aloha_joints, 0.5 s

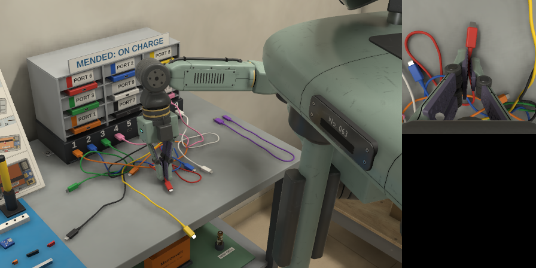R joints 24 89 -82 113 103 -100 -99, 564 235 26, -17 -3 -98, -18 98 0, 2. Torso joints 617. Base. Camera -392 490 737, 80 -29 -52, -33 -94 2
[0.413, 1.558, -1.425, 1.977, 1.795, -1.743, -1.724, 0.02, 0.617, 0.000, 0.000, 0.000]

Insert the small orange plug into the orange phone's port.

[0.413, 1.559, -1.423, 1.976, 1.796, -1.745, -1.723, 0.14, 0.617, 0.000, 0.000, 0.000]
